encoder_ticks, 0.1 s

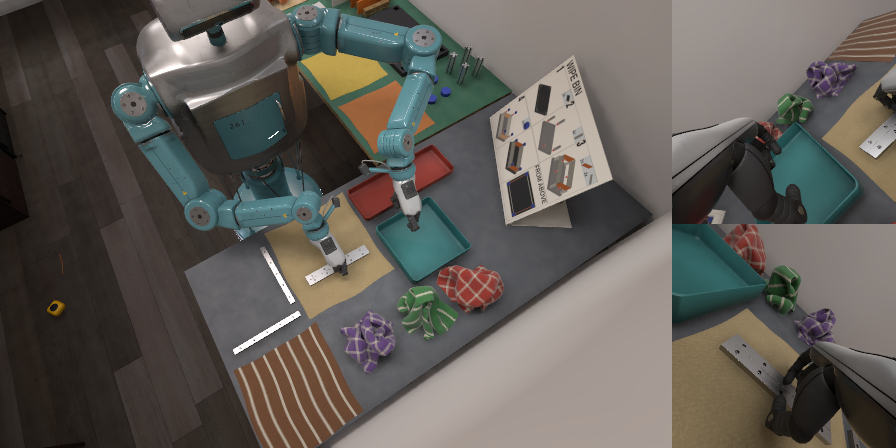R joints 54 2 -58 80 6 -83 58, 572 15 766, 0 0 -100, 100 -2 0, 10, tips 18 29 106, 18 65 107, 6 44 64. L joints 98 49 -96 103 55 -60 60, 594 223 883, -1 0 -100, -100 8 0, 32, tips 15 -15 109, 15 -79 109, 6 -44 74. Torso joints 235. Base. Camera 912 -132 1781, -40 19 -90, 51 86 -5
2667,2065,1387,2957,2114,1108,2709,10,18,29,106,18,65,107,6,44,64,3158,2611,960,3216,2671,1360,2726,32,15,-15,109,15,-79,109,6,-44,74,235,0,0,2048

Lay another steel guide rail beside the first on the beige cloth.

2674,2065,1392,2971,2119,1090,2704,14,18,27,106,17,69,108,6,44,69,3158,2611,960,3217,2671,1360,2726,32,15,-15,109,15,-79,109,6,-44,74,235,0,0,2048
